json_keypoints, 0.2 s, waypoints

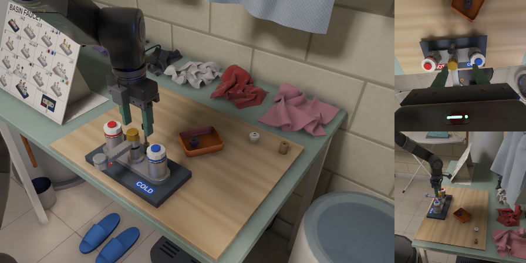R 485 219 166, 0 -1 -100, 7 -100 1, 59. Base. Camera 119 -284 619, 59 52 -61, 66 -75 1
{"arm": {"points": [485.2, 219.9, 286.1, 482.8, 258.7, 165.9, 488.1, 179.6, 166.4]}, "base": [0.0, 0.0, 0.000]}

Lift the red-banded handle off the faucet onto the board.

{"arm": {"points": [482.3, 267.3, 285.6, 479.6, 307.3, 165.8, 484.8, 228.3, 165.5]}, "base": [0.2, 0.2, 0.000]}
